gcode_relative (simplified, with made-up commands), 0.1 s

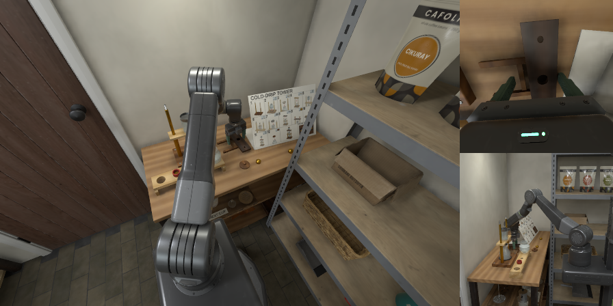R 585 -403 748, 0 -7 -100, 4 -100 7, 90. Base. Camera -96 -36 1458, 61 -29 -73, -43 -90 0

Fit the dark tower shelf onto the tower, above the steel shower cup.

G91 G1 X0.0 Y0.0 Z0.0 A0.0 B0.0 C0.0 S49.9
